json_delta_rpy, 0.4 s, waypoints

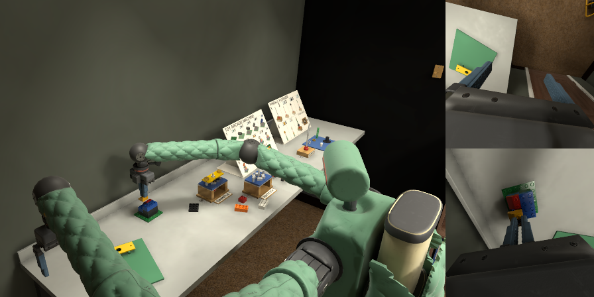R 926 159 116, 0 -1 -100, -100 -6 0, 9. L 563 697 317, 0 0 -100, 0 100 0, 110. Base. Camera -235 1013 1009, 57 -70 -43, -77 -64 2

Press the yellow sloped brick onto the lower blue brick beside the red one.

{"right": {"position": {"x": -0.8, "y": 4.1, "z": -5.6}, "rotation": {"roll": 0.1, "pitch": 0.0, "yaw": 0.0}, "grip": 0.00}, "left": {"position": {"x": 0.2, "y": -0.6, "z": 0.3}}, "base": {"forward": 0.0, "left": 0.1, "turn_left": 0.0}}
